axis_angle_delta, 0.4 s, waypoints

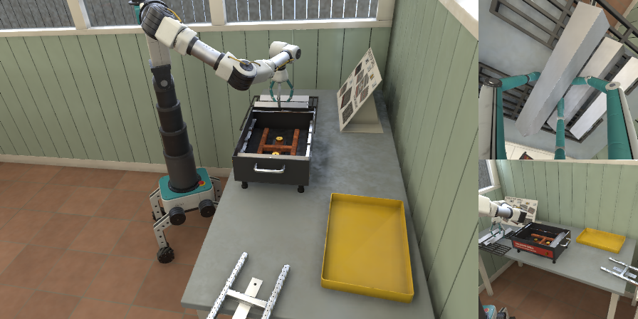R 560 -135 56, 3 5 -100, 48 87 6, 62, tips 0 -46 199, 25 21 198, -25 21 198. Base. Camera -56 -1719 908, 19 80 -57, 96 -28 -9

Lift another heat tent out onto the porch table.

position: -0.1 -0.1 -3.5; rotation: -0.42 0.90 0.12 0.1; gripper: 4.7; thumb: 0.0 2.1 -0.2; index: -0.9 -1.2 -0.3; middle: 0.9 -1.2 -0.3
base: 0.0 0.0 0.0
